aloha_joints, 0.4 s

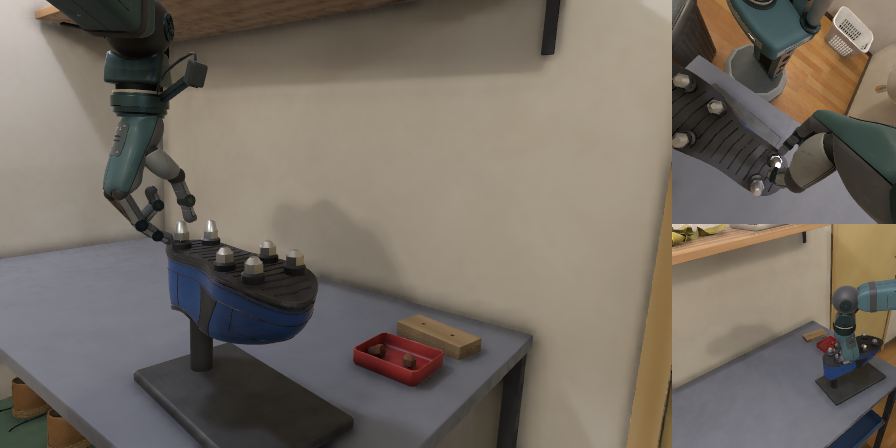R joints -61 18 80 82 -130, 339 423 216, 59 12 -80, -78 -15 -60, 12, tips 15 28 124, 15 66 126, 7 44 70. Torso joints 468. Base. Camera 209 -186 328, 51 84 -17, 86 -51 4
[-1.058, 0.308, 1.403, 1.427, -2.277, 0.13, 0.015, 0.028, 0.124, 0.015, 0.066, 0.126, 0.007, 0.044, 0.070, 0.468, 0.000, 0.000, 0.000]

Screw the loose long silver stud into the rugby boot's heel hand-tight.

[-1.058, 0.314, 1.395, 1.438, -2.280, 0.08, 0.015, 0.031, 0.125, 0.016, 0.060, 0.126, 0.007, 0.043, 0.074, 0.468, 0.000, 0.000, 0.000]
